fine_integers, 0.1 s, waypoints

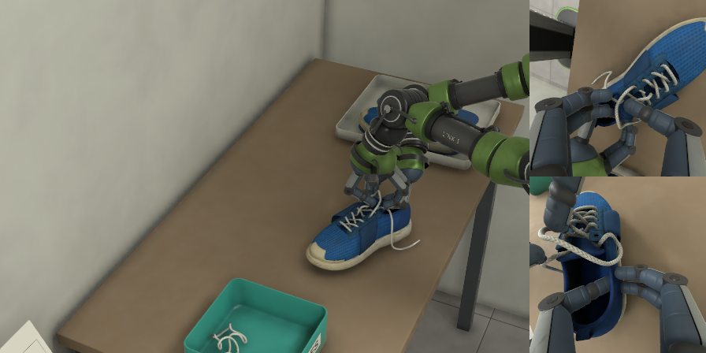R 487 16 55, 37 55 -75, 82 -57 -1, 1, tips 0 -11 128, 12 5 130, -12 9 132. L 456 71 107, -18 -4 -98, 95 26 -19, 14, tips 0 16 130, 12 -15 131, -12 -15 131. Base. Camera 23 1438 1213, 37 -72 -59, -89 -45 -1
48652,1552,5468,-23573,-12308,-8799,65,0,-1082,12759,1151,514,12953,-1152,872,13183,45623,7119,10746,-18255,-23983,2214,1446,0,1623,12958,1152,-1518,13085,-1151,-1549,13095,0,0,0

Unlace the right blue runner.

48303,1333,4826,-23405,-12457,-8905,0,0,329,11852,1151,-522,12246,-1152,-627,12217,45627,7117,10523,-18247,-24008,2220,1285,0,1369,12960,1152,-1256,13079,-1152,-1293,13099,-16,-5,1
